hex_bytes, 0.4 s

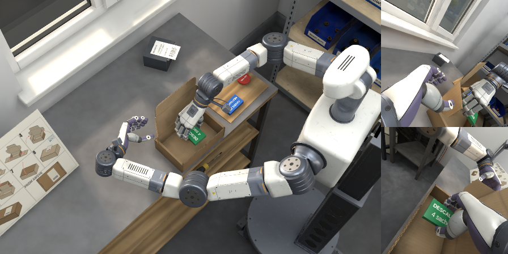R 28 1630 906, 0 100 0, -71 0 -70, 53, tips 15 14 124, 21 82 125, 4 82 125, -13 82 121, -27 77 109. L -139 1553 874, 87 34 36, 38 0 -92, 55, tips 15 -12 125, 21 -82 126, 4 -82 126, -12 -83 122, -27 -85 109. Base. Camera 2538, 1 87 49, 100 -1 0

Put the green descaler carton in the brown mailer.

80080080080080080099B80080080080080080080080080080080080080080080082480980F8008008006C5800800800800800800800800800800800800800800800800800800
